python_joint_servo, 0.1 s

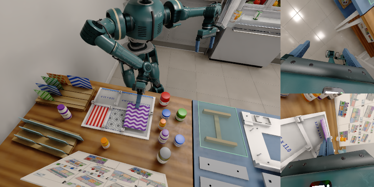R joints -64 147 41 114 -135 79 39, 541 -279 91, 66 -49 -57, 46 -34 82, 1. L joints 97 79 -75 135 92 -95 57, 356 292 185, 30 0 -95, 1 -100 0, 110. Torso joints 365. Base. Camera 906 -456 710, -55 29 -78, 42 91 3
right.servo_j([-1.115, 2.560, 0.718, 1.986, -2.357, 1.375, 0.682])
right.gripper.move(0.001)
left.servo_j([1.690, 1.375, -1.306, 2.362, 1.606, -1.656, 0.989])
left.gripper.move(0.110)
torso.move(0.365)
base.move(0.000, 0.000, 0.000)

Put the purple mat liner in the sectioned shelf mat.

right.servo_j([-1.122, 2.561, 0.711, 1.981, -2.383, 1.347, 0.672])
right.gripper.move(0.000)
